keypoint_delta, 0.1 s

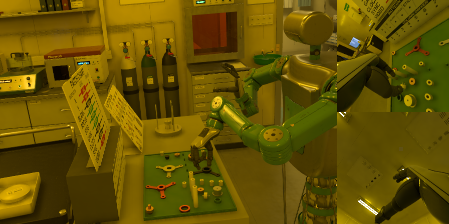R 207 354 1517, -93 -36 -6, 36 -93 2, 96, tips 15 -12 123, 21 106 124, 4 106 125. L 84 580 1121, 7 99 -12, 85 1 53, 18, tips 15 -23 124, 15 -70 125, 7 -43 75. Base. Camera 702, -2 31 95, 100 8 0

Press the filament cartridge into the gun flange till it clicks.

R500500500t500500500i500500500m500500500 L497502493504501505505499489t500500500i500499500m500500500 B500500500
